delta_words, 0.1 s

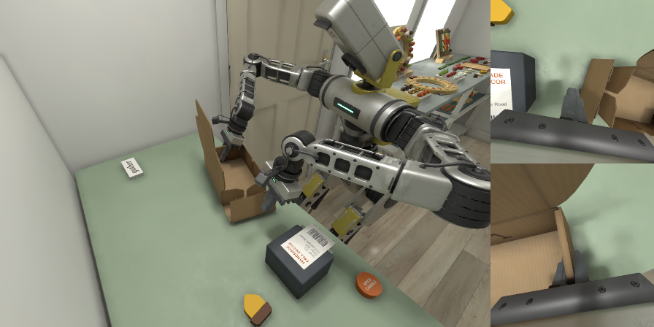R -92 553 765, -45 88 -17, -36 0 93, 9. L 63 484 438, -28 96 1, -43 -14 89, 0. Base. Camera 580, 0 61 79, 100 -1 0

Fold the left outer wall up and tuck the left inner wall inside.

R down 12 tipaway 0 close 9 L left 6 down 6 away 1 cw 1 tipright 1 B500500500
